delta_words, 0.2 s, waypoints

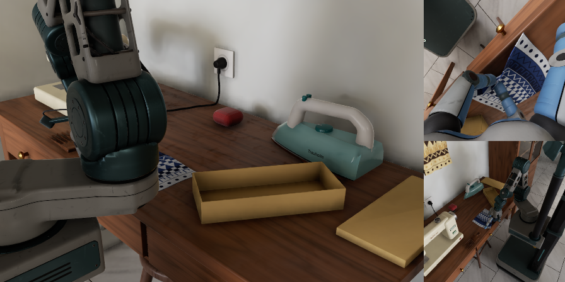R -213 451 887, 19 97 17, 71 -25 66, 0, tips 0 -8 156, 124 0 138, 0 11 157, -124 0 138. Camera 488, 0 40 92, 100 1 0

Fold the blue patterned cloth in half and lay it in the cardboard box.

R right 20 up 10 away 20 tipnear 6 tipleft 7 close 1t500506497i500500500m500493497r500500500
